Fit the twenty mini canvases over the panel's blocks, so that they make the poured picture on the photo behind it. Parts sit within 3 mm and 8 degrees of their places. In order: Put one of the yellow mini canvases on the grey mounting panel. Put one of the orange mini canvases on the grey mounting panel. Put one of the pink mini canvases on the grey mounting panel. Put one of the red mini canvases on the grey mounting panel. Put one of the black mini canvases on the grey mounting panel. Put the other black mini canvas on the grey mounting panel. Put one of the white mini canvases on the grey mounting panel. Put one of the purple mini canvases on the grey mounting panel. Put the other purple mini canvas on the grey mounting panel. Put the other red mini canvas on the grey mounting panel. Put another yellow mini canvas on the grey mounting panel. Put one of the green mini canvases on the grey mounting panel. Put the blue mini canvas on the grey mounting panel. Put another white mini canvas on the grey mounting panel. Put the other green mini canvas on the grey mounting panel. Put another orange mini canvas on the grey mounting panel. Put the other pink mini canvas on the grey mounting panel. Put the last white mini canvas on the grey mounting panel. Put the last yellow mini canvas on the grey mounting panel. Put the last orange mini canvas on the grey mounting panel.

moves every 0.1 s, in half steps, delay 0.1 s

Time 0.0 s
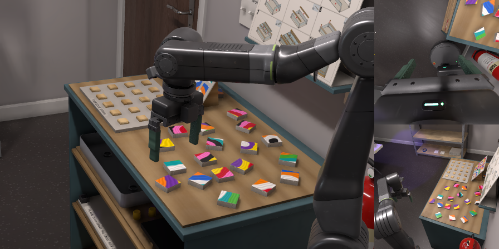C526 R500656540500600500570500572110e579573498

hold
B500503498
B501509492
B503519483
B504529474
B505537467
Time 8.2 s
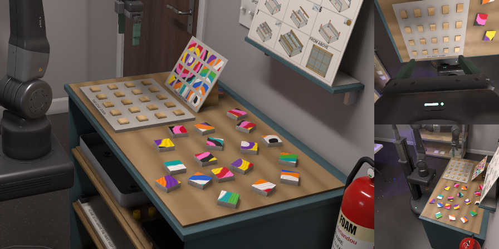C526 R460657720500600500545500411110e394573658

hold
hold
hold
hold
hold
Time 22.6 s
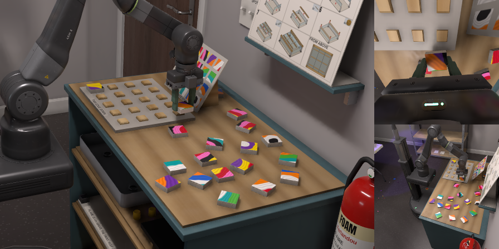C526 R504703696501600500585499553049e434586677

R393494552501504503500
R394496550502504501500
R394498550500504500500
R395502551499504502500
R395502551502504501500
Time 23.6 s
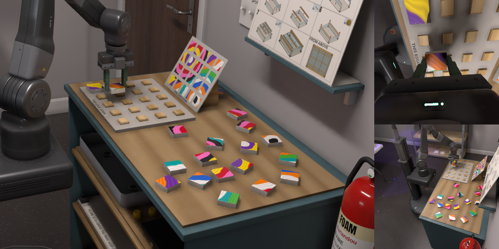C526 R447704725501600500588499547049e404577679

R455514523
R475508511
R492502502500502500500
R500500500
hold
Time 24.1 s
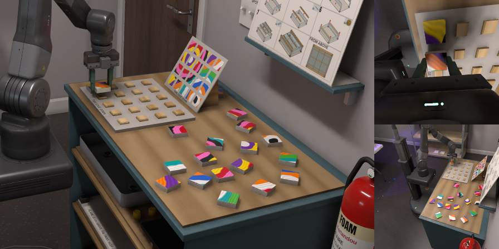C526 R436706730500600500589500546049e401578682

hold
R501498498
R504498497
hold
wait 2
R501514498
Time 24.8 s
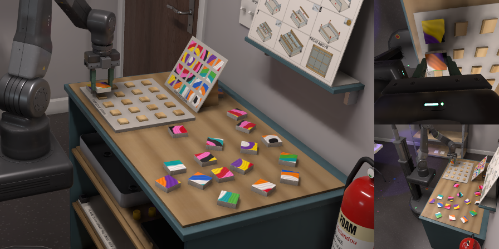C526 R437706730500600500589500546049e401578682

R502528497
R501528498
R499522497
R499516497
R499512497502500501510
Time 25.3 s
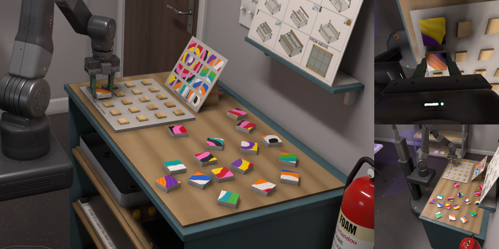C526 R437712730500600500589500546049e403579686

R501508498503498499507
hold
R501500498500500500500
hold
R500500500
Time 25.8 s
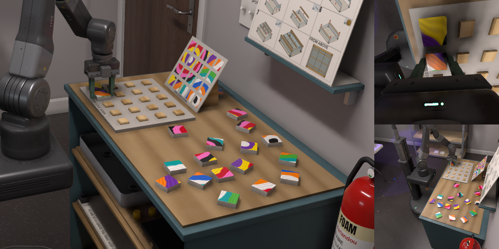C526 R437714730500600500589500546059e404580688

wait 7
R498500499
hold
hold
hold
R501476498
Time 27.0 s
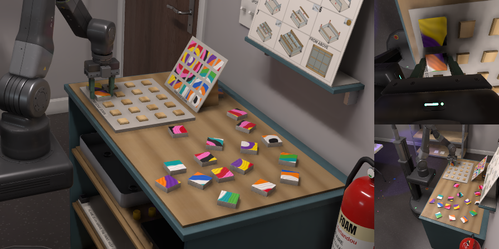C526 R437714730500600500589500546056e404580688

R503454495
R520448481
R539452467500500500508
R562464450
R581478438
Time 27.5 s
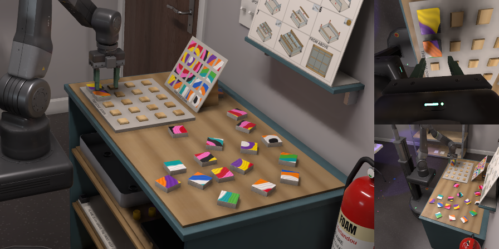C526 R443703725500600501589500546056e402577678

R590488429
R591494427498502499500
R591498427
R592502426
R592506426
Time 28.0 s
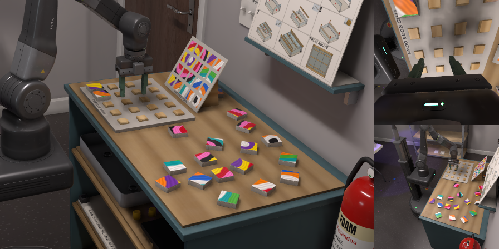C526 R468700706499600501589500545064e409577673

R593508428
R592510430
R588512430
R579514437
R570516445
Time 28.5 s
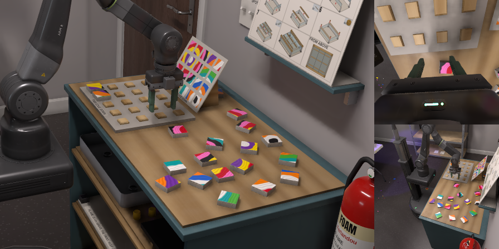C526 R494703685499600501589500545064e428582671

R554518457
R539516467
R521510482
hold
hold
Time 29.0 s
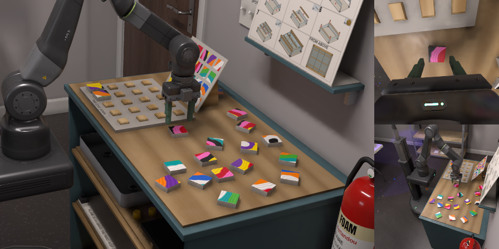C526 R504707677500600500589500545064e436585670

hold
R497498501500502500500
hold
R497504501500506500500
R499516502500516500500
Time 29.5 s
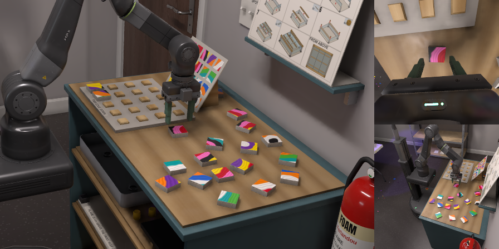C526 R503707677500600500590500543064e436585670

R499526502500518500500
R499534502
R498534499
R498528499
R498518499501500498476
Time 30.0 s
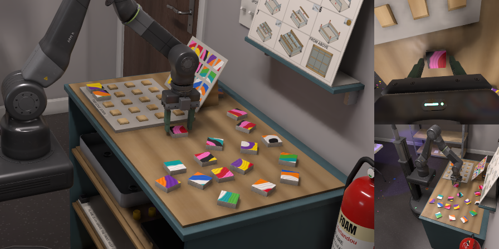C526 R504715678499600500593500536064e441588672

R498510499
hold
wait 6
R497498501
hold
hold
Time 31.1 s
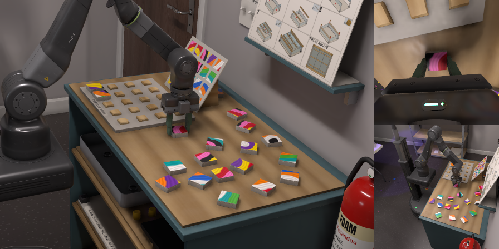C526 R504717678500600500593500536049e443589672

hold
R497478501
R494456503
R481446517
R468450537500498500500
R451462559
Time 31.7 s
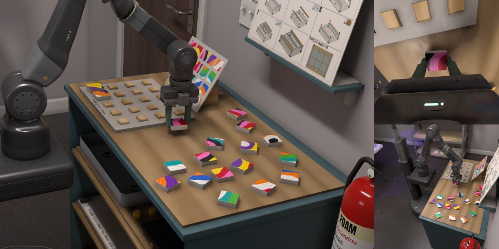C526 R501708681500600500593499536049e434584671

R436474577499496502500
R429482586
R428488588502496501500
R428492588502496501500
R426494587502496501500
